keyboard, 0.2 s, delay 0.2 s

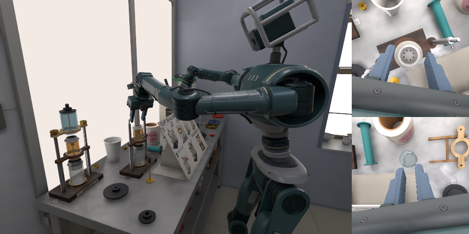R 13 217 1233, -44 90 7, 21 3 98, 16. L -184 246 896, -26 91 34, 80 1 59, 48. Base. Camera 508, 0 26 97, 100 0 0

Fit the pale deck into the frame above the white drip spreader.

R> a4 f31 w33 k2 e4 l4 z53 L> d11 r29 s32 i1 q4 j1
